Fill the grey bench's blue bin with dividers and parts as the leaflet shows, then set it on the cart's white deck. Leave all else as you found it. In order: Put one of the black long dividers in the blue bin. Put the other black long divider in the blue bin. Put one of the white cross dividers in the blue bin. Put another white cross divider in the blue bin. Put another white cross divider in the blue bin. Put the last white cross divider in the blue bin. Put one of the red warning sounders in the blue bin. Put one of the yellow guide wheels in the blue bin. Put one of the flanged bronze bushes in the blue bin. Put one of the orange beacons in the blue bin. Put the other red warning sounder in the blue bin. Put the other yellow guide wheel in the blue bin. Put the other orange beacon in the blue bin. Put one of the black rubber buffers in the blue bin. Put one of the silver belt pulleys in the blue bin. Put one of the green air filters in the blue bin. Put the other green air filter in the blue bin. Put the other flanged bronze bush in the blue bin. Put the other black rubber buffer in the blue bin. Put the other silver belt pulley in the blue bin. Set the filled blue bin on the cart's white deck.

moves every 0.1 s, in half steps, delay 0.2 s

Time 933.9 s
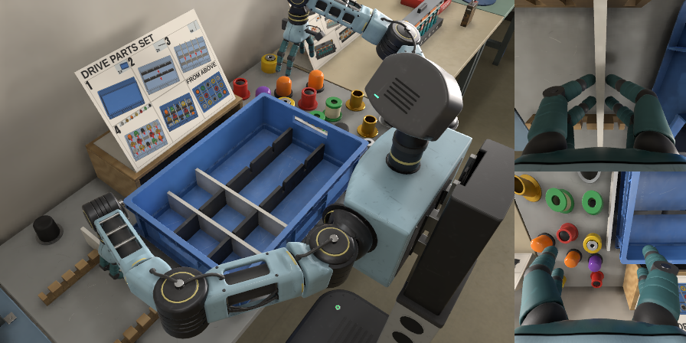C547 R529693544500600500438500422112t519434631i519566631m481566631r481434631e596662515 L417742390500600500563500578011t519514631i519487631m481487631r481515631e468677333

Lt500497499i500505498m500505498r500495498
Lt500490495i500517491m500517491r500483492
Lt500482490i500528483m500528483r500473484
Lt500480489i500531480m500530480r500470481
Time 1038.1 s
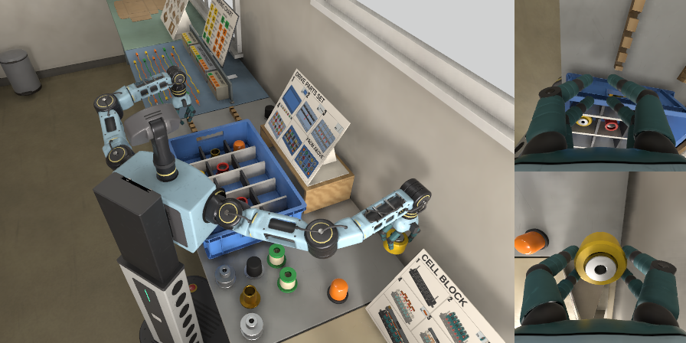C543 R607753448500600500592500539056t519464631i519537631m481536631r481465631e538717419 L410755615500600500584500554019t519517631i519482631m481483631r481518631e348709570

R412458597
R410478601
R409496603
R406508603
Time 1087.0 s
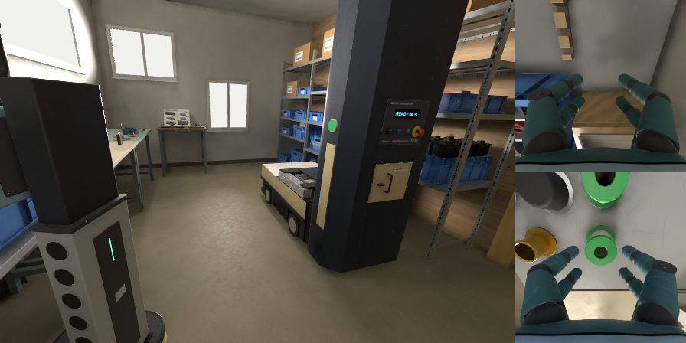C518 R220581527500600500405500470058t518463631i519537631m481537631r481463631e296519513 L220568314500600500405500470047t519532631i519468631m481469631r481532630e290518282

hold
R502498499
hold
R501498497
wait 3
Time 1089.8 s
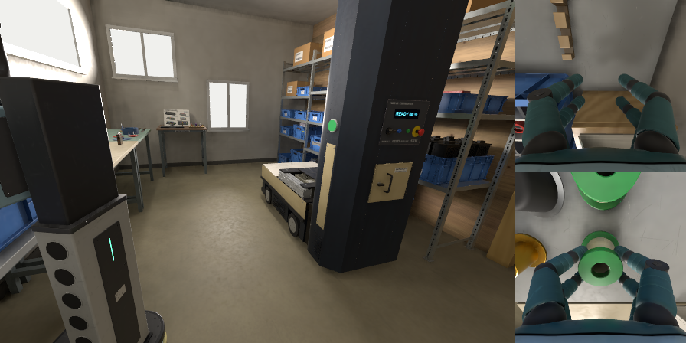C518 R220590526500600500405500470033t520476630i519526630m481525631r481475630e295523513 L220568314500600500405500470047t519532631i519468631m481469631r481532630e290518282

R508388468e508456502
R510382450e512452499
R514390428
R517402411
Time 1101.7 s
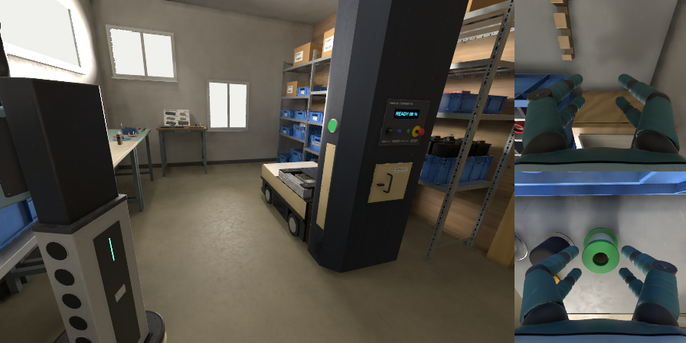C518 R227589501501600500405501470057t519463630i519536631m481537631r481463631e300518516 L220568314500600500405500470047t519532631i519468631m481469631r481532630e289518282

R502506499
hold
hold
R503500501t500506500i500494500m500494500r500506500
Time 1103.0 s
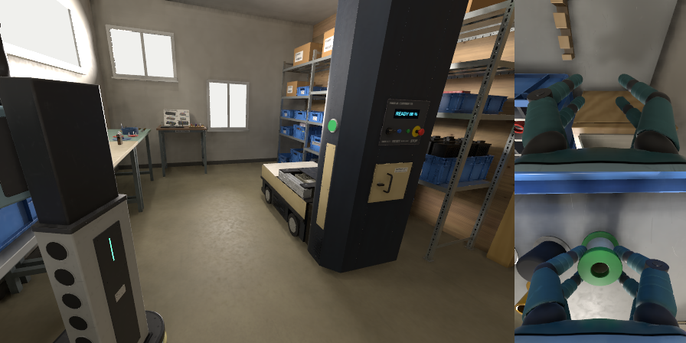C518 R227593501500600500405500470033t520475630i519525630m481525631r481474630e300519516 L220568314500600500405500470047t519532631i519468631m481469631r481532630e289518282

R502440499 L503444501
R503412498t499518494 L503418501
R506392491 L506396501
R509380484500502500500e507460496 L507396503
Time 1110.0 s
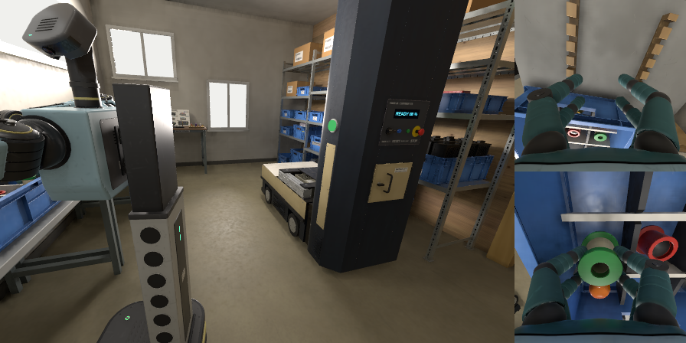C518 R284579448500600500405500470033t519476630i519525630m481525631r481474630e321510514 L284558305500600500412500453047t519532631i519468631m481469631r481532630e357515287

R503538501
R501520502
R501508502
R501502502
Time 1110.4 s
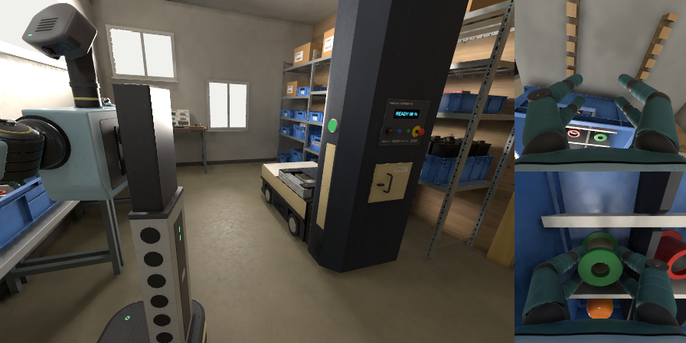C518 R284590448500600500405500470033t519476630i519525630m481525631r481474630e320514513 L284558305500600500412500453047t519532631i519468631m481469631r481532630e357515287

hold
Rt499517494i501470487m501470486r501530487
Rt499513496i501477492m501476491r501523492
R503496501t500505499i500492498m500492498r500508498
Rt500499500i500501500m500501500r500499500
R501496502t500497500i500503500m500503500r500497500
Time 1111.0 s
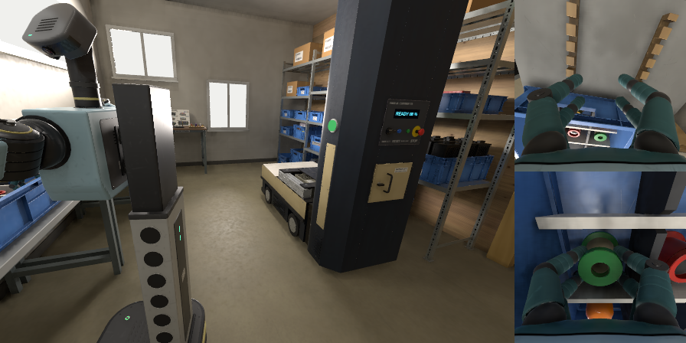C518 R284591448500600500405500470033t519476630i519525630m481525630r481474630e320514513 L284558305500600500412500453047t519532631i519468631m481469631r481532630e357515287

R501496502t500495500i500505500m500505500r500495500
Rt499492500i500508500m500508500r500492500
Rt499491501i500508500m500508500r500492500
Rt499495501i500505500m500505500r500496500
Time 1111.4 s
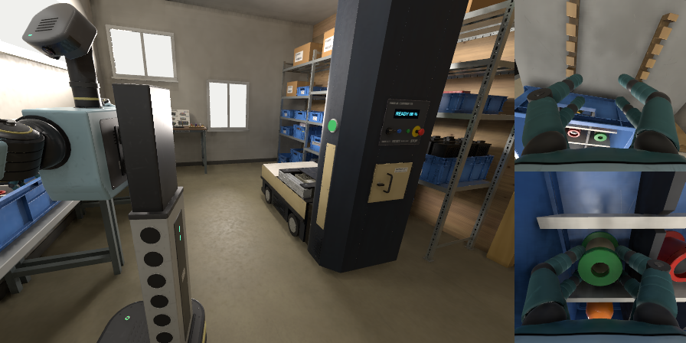C518 R284591448500600500405500470040t519472630i519528630m481529631r481471630e320514513 L284558305500600500412500453047t519532631i519468631m481469631r481532630e357515287

R503498501i500502501m500502501r500499501
R503486501
R501466502m500499500
R498436508
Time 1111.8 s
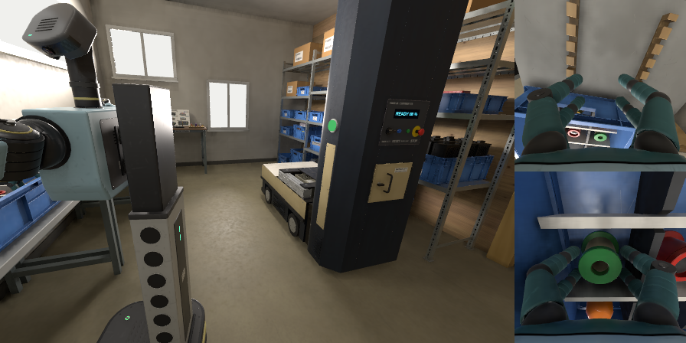C518 R284591448500600500405500470054t518465631i519535631m481535631r481465631e320514513 L284558305500600500412500453047t519532631i519468631m481469631r481532630e357515287

R495410518e521470513
R488398544e533470524
R477402571
R470420595
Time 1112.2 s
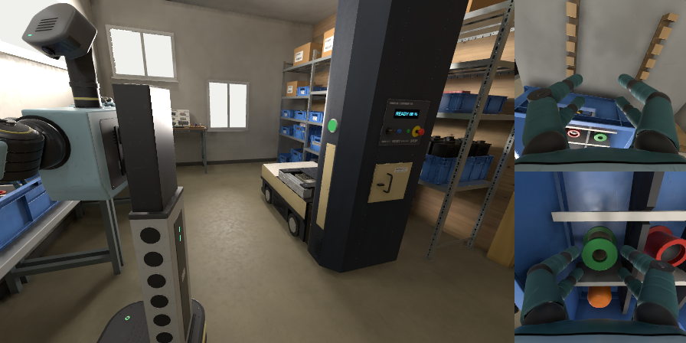C518 R284581449500600500405500470054t518465631i519535631m481534631r481465631e322511515 L284558305500600500412500453047t519532631i519468631m481469631r481532630e357515287

R462440612
R459460622
R458472627
R457482630e529510522
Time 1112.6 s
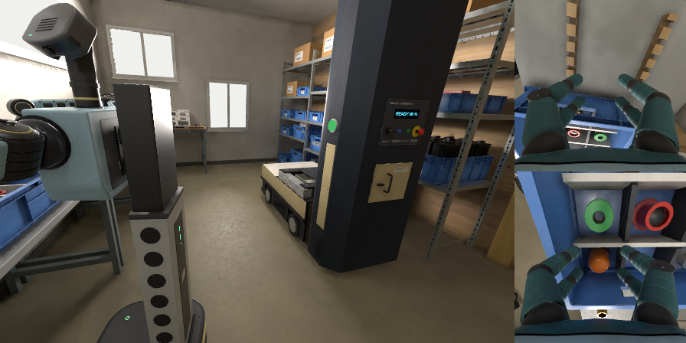C518 R279566464500600499405500470054t518465631i519535631m481534631r481465631e330510522 L284558305500600500412500453047t519532631i519468631m481469631r481532630e357515287

R457490630e523506516
R457494630
R457498630
R457504633
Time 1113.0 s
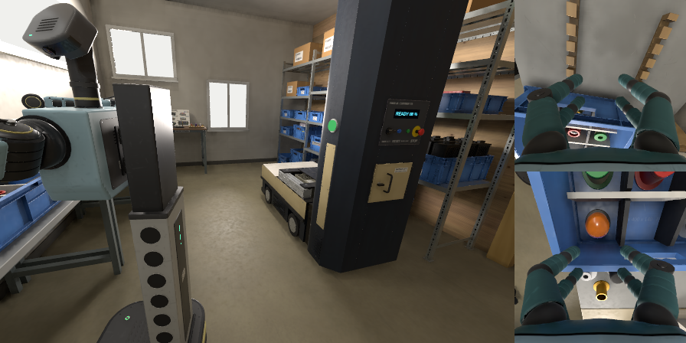C518 R270562489500600499405500470054t518465631i519535631m481534631r481465631e337513527 L284558305500600500412500453047t519532631i519468631m481469631r481532630e357515287

R457508633
R457514630
R458524627
R460540620e467504479
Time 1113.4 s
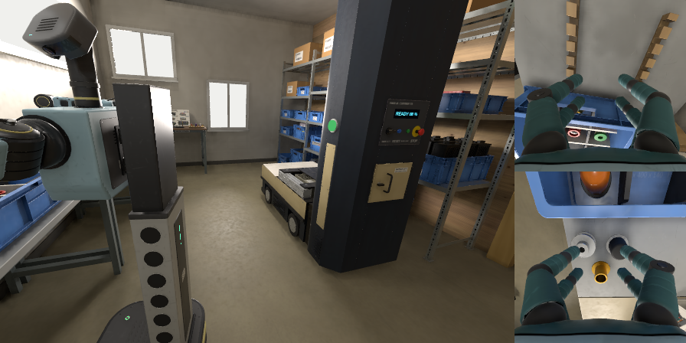C518 R262563512501600499405500470054t518465631i519535631m481534631r481465631e337514527 L284558305500600500412500453047t519532631i519468631m481469631r481532630e357515287

R464556611
R471568587
R482572560
R491562533
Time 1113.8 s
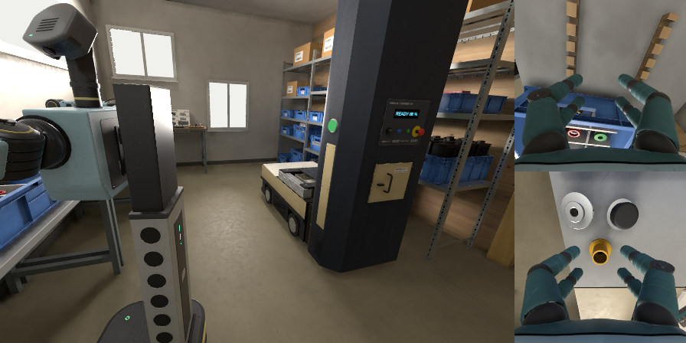C518 R256569530501600498405500470054t518465631i519535631m481534631r481465631e332515524 L284558305500600500412500453047t519532631i519468631m481469631r481532630e357515287

R498544516
R502524506
hold
hold
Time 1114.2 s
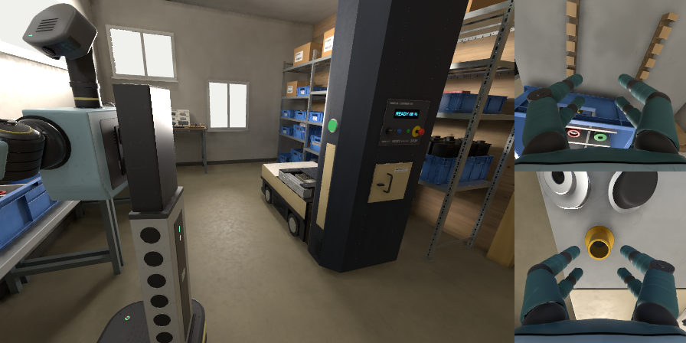C518 R253580538501600499405500470054t518465631i519535631m481534631r481465631e328519522 L284558305500600500412500453047t519532631i519468631m481469631r481532630e357515287

R502500499
hold
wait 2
R504510499i500499500r500501500
R506522498t500505500i500493499m500493500r500507499
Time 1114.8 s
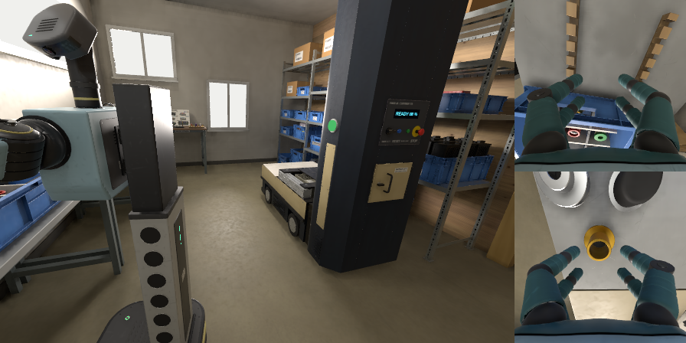C518 R253581538500600500405500470054t518465631i519535631m481534631r481465631e328520522 L284558305500600500412500453047t519532631i519468631m481469631r481532630e357515287

R507540500t500503500i500497500m500498500r500503500
R504550499t500506499i500491498m500491499r500509498
R504546499t500501500i500501500m500501500r500499500
R502534499i500501500r500499500
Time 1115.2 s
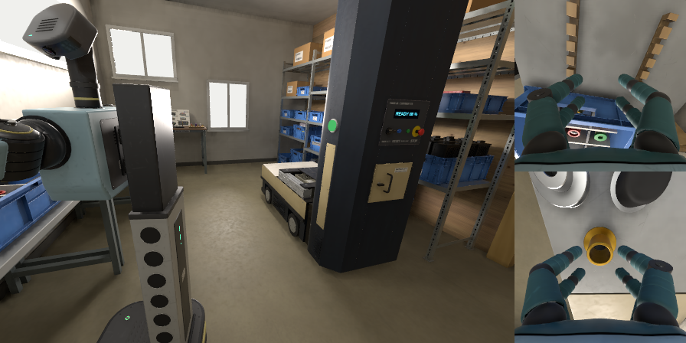C518 R254586538500600500405500470047t518468631i519531631m481531631r481469631e328521522 L284558305500600500412500453047t519532631i519468631m481469631r481532630e357515287

Rt500498501
R502506499
hold
hold
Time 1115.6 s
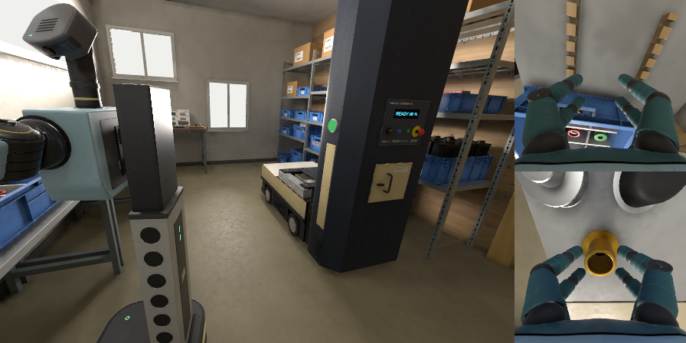C518 R254592538500600500405500470047t518468631i519531631m481532631r481469631e328523522 L284558305500600500412500453047t519532631i519468631m481469631r481532630e357515287

R504500499t500512500i500488500m500488500r500512500
R504502499
R503502501t500513499i500488500m500488500r500512500
Ri500497500r500505500
Rt500500499i500501500m500501500
Rt500509497i500486496m500488496r500512496
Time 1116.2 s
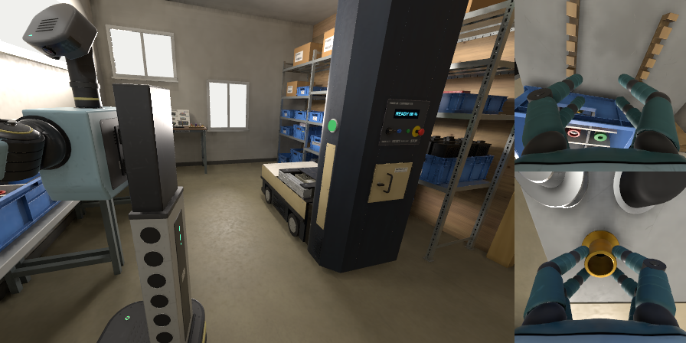C518 R254592538500600500405500470029t518478632i519523631m481522631r481479631e328524522 L284558305500600500412500453047t519532631i519468631m481469631r481532630e357515287

Rt500517493i500474489m500476490r500523490
R502498499i500473489r500523490
R502484499i500475490
R503464498i500476490
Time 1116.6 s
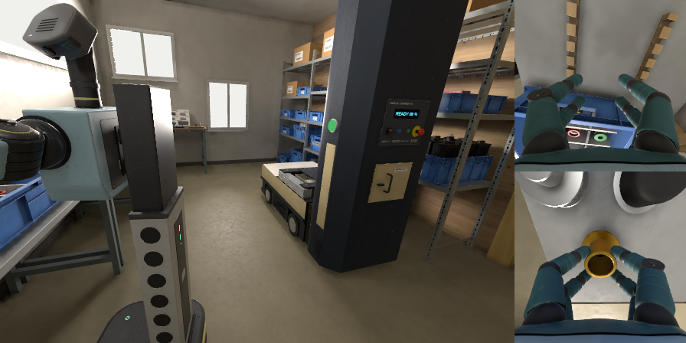C518 R254593538500600500405500470025t519480630i519521631m481519630r481482630e328524522 L284558305500600500412500453047t519532631i519468631m481469631r481532630e357515287

R503430491t499516494i500475489m500477490r500522490e501472502
R502404477t499518493i500471487m500474488r500525488e506464501
R500384457t499520492i500469485m500471486r500528486e503456498
R498384436t499521491i500467483m500470484r500529484
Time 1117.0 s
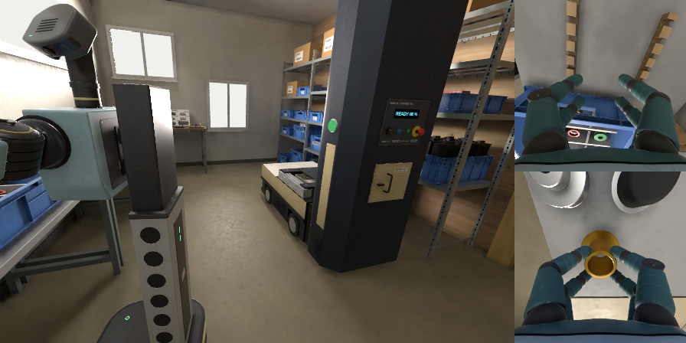C518 R254583537500600500405500470024t519481630i519521631m481519630r481482630e329520523 L284558306500600500412500453047t519532631i519468631m481469631r481532630e357515287

R495392414
R492406399
R491420386
R491432379e476468471
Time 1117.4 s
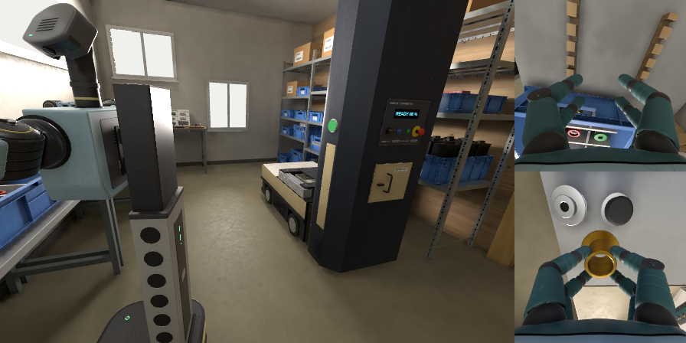C518 R253567526500600500405500470024t519481630i519521631m481518630r481483630e330515523 L284558306500600500412500453047t519532631i519468631m481469631r481532630e357515287

R492442373e472470466
R492448370e468468459
R493456367e463470452
R492462366
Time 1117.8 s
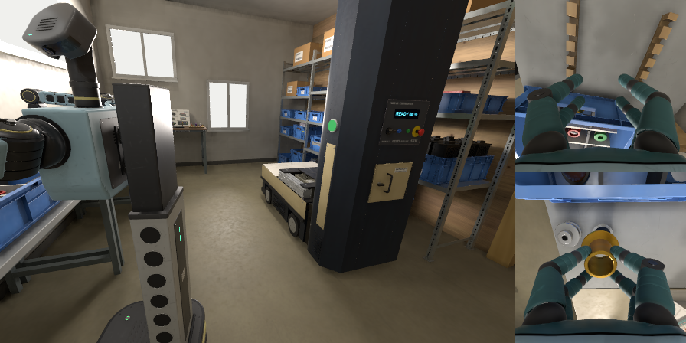C518 R251556505500600501405500470024t519481630i519521631m481518630r481483630e327509519 L284558305500600500412500453047t519532631i519468631m481469631r481532630e357515287

R492476366
R491496369
R492532385
R494564405e469514461
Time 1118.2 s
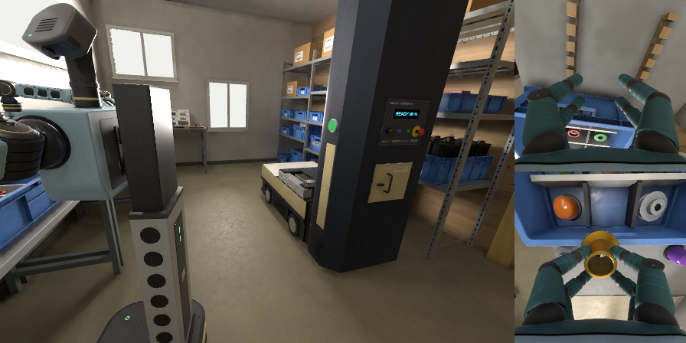C518 R248551479500600501405500470024t519481630i519521631m481518630r481483630e319505508 L284558305500600500412500453047t519532631i519468631m481469631r481532630e357515287

R497584442e477522477
R501586473e484526491
R504568492
R504546499
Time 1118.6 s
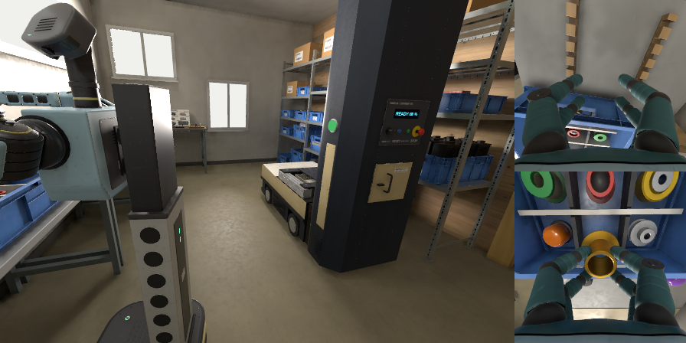C518 R247562467500600501405501470024t519481630i519521631m481518630r481483630e315506503 L284558305500600500412500453047t519532631i519468631m481469631r481532630e357515287

R503522501
hold
hold
hold
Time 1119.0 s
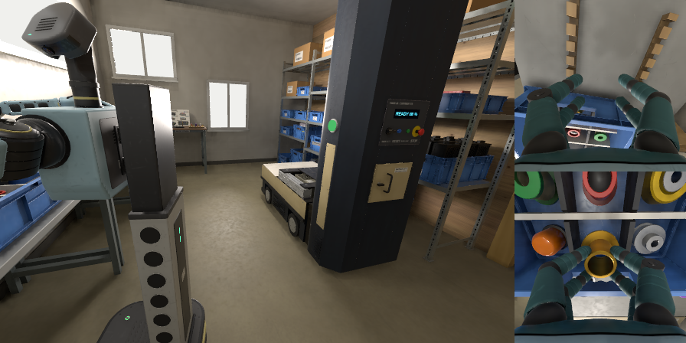C518 R247570466500600500405500470024t519481630i519521631m481518630r481483630e314510504 L284558305500600500412500453047t519532631i519468631m481469631r481532630e358515287

R502512503
R503530505
R503556505
R502574503t499520492i501467483m501470484r501529485
R501578502
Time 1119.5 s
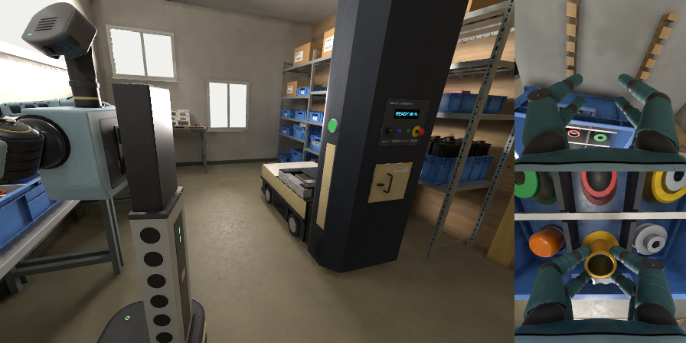C518 R247574466500600500405500470024t519481630i519521631m481518630r481483630e314512504 L284558305500600500412500453047t519532631i519468631m481469631r481532630e358515287

R503570501e490528492
R504552502e493516493
R506534501
R503516501
